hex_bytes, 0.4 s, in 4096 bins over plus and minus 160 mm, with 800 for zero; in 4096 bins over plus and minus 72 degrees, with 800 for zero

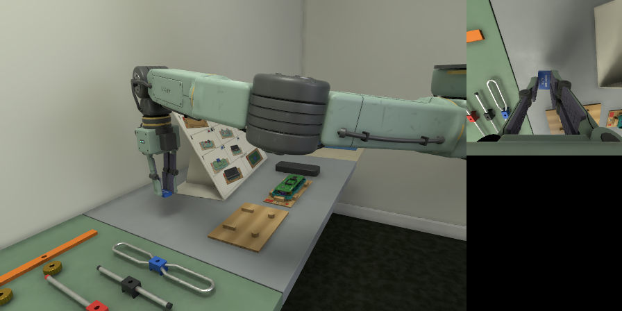R -180 253 616, -2 100 0, 66 1 75, 21. Base. Camera 342, -1 28 96, 100 4 0

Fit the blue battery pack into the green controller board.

496BE671C803808ACADE7800800800
